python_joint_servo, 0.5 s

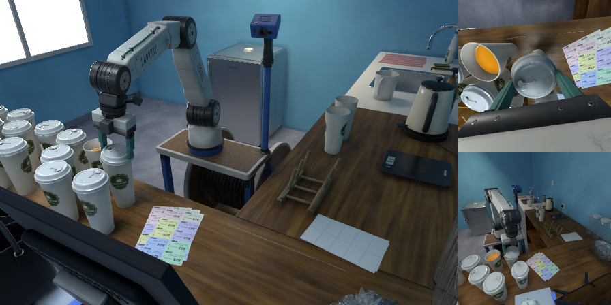R joints -14 20 79 -8 81 6, 842 88 198, 2 -14 -99, -17 98 -14, 79. Camera 1416 824 689, -74 -45 -50, -51 86 -2
arm.servo_j([-0.242, 0.356, 1.379, -0.140, 1.420, 0.096])
arm.gripper.move(0.079)

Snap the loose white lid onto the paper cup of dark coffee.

arm.servo_j([-0.210, 0.351, 1.391, -0.107, 1.400, 0.059])
arm.gripper.move(0.076)
